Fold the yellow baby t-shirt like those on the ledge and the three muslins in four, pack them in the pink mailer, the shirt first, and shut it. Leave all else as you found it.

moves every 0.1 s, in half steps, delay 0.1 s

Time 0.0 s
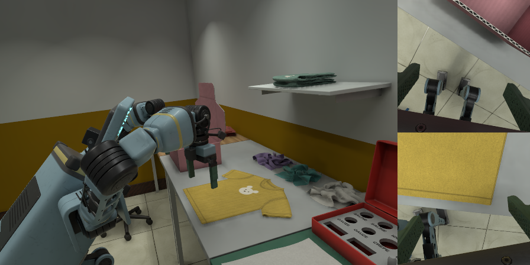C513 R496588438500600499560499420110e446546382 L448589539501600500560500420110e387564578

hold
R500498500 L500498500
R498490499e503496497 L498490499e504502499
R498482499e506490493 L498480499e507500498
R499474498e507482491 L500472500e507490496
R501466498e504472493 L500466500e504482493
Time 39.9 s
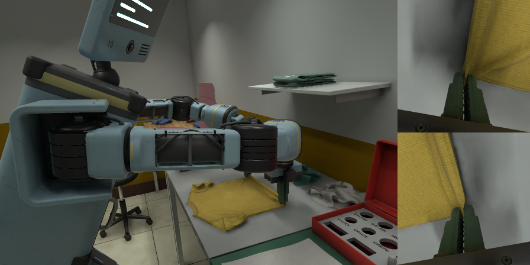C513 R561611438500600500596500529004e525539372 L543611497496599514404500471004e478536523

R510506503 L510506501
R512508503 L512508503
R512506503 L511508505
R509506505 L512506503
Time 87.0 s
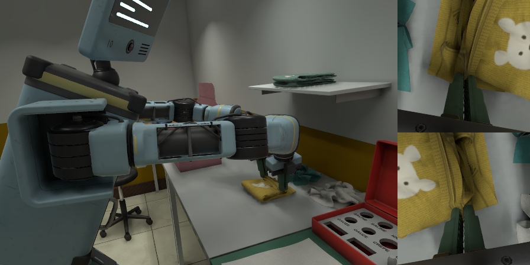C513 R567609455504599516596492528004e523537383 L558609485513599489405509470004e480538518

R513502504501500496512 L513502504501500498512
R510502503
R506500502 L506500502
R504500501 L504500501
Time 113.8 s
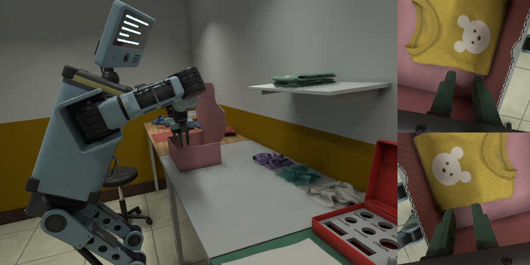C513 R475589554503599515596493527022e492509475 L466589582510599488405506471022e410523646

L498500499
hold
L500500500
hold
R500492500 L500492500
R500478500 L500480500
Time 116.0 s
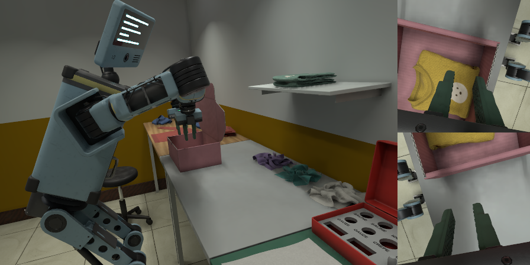C513 R485572521498598519596497527025e494502436 L475572548508598483404503471025e436513627

hold
hold
hold
B500498500
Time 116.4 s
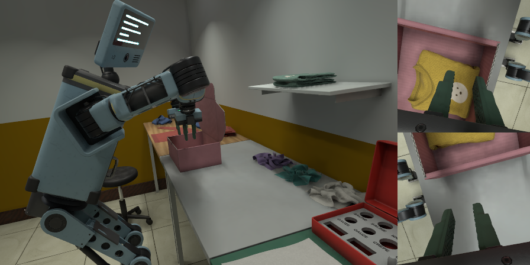C513 R485573521498598519596497527025e494502436 L476572549509598483404503471025e436513628

B501495500
B503490500
B504485500
B505481500
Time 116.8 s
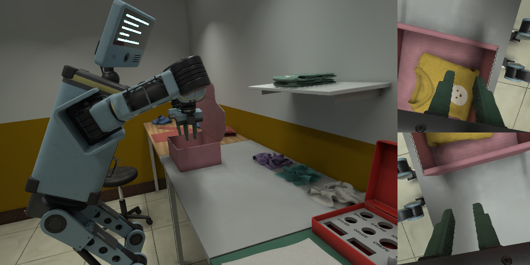C513 R486572519498598519596497527025e495502434 L477572546509598483404503471025e437513626

B506478500
B507475500
B508472499
B509469499
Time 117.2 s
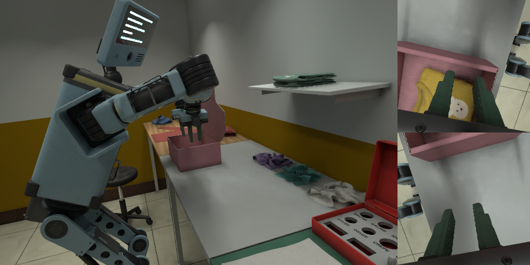C513 R491572510498598519596497527025e500502426 L482572538509598483404503471025e442513618

B509466500
B510465500
B510463500
B510462500
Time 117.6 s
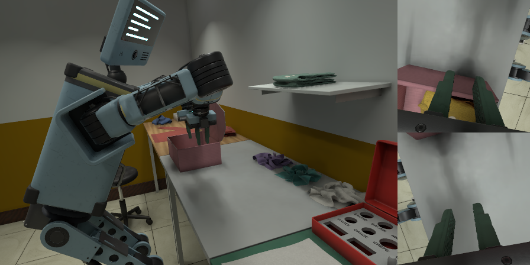C513 R500572497498598519596497527025e508502413 L491572524509598483404503471025e450513605

B511462500
B511462499
B510462499
B510463500
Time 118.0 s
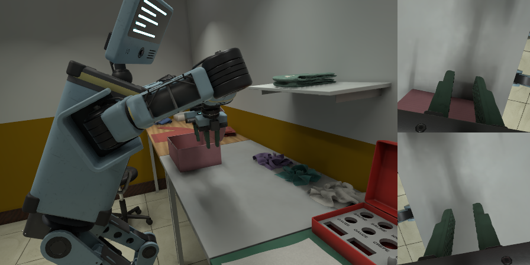C513 R509573482498598519596497527025e517502399 L500572510509598483404503471025e460513591

B510465500
B509466500
B509468499
B508471499
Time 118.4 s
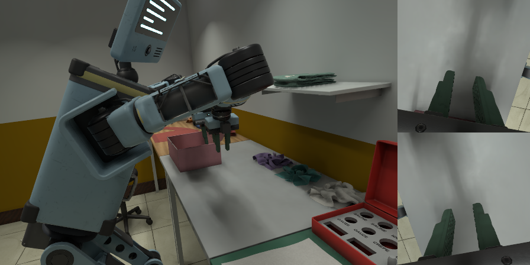C513 R517573469498598519596497527025e525502385 L508572496508598483404503471025e468513577

B507474500
B506478500
B505481500
B504485500
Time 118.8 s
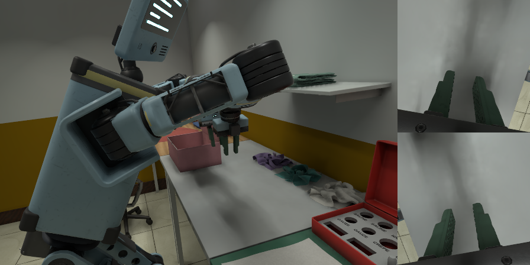C513 R523573459498598519596497527025e531502375 L514572487508598483404503471025e475513567

B503489500
B502493500
hold
hold
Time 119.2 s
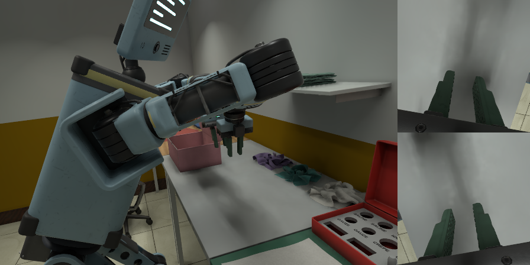C513 R526573455498598519596497527025e534502370 L517572483508598483404503471025e478513562

hold
hold
B500498501
hold
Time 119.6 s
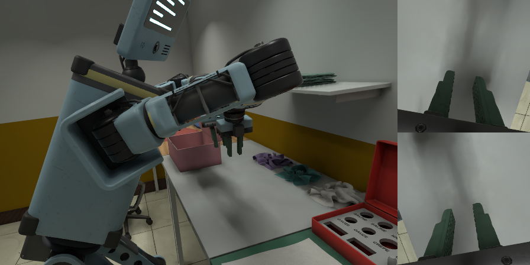C513 R525572456498598519596497527025e534502370 L516572483509598483404503471025e477513562

B500497502
B500496503
B500494504
B500494504
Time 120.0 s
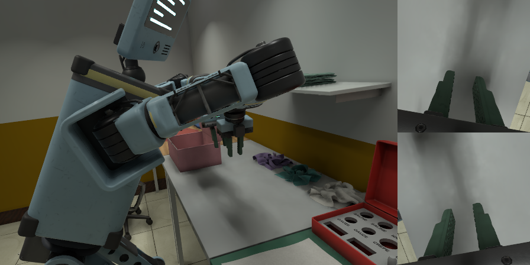C513 R526572455498598519596497528025e535502370 L516572482509598483405503470025e477513561

B500493504
B500492505
B500492506
B500491506
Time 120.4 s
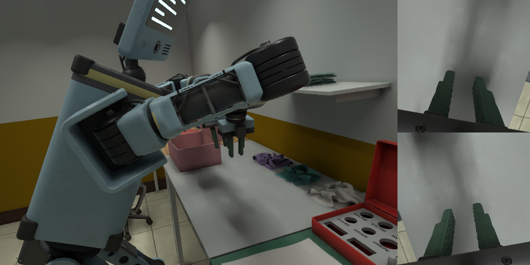C513 R526572453498598519596497529025e537502368 L517572481509598483405503469025e476513559

B500490506
B500490507
B500490507
B500490507
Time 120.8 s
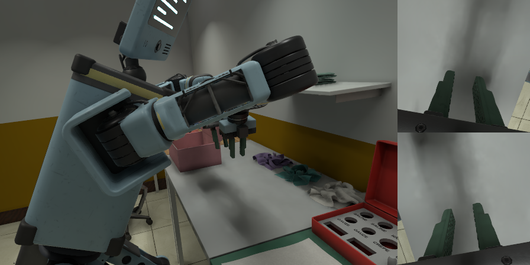C513 R527573451497598519595497531025e539502367 L517572478509598483406503467025e475513556

B500489507
B500489508
B499489507
B499490507
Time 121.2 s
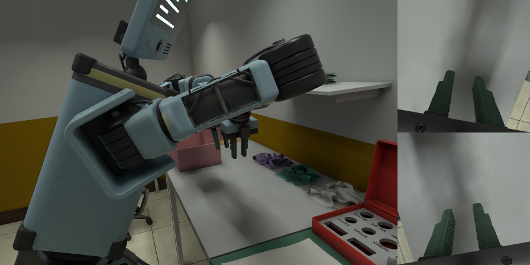C513 R528573449497598519594497533025e542502365 L518572476510598483406503465025e474513553

B500490507
B500490507
B500490506
B500491506
